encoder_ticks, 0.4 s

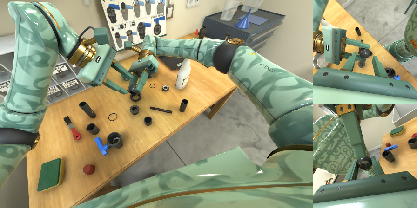R joints 88 20 -95 63 -62 123 -112, 415 -31 238, -81 54 -23, 57 62 -54, 38. L joints 64 14 -38 107 129 -129 -4, 417 -7 269, -10 -59 -80, -82 51 -27, 46. Torso joints 356. Base. Head -17 54. Camera 129 -21 532, 56 -17 -81, -30 -96 0
3048,2272,969,2766,1344,3449,776,38,2774,2207,1613,3269,3512,582,2005,46,356,0,0,2048,1852,2667

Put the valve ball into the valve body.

3048,2272,969,2765,1344,3449,775,34,2740,2181,1609,3267,3464,586,1992,46,356,0,0,2048,1852,2667
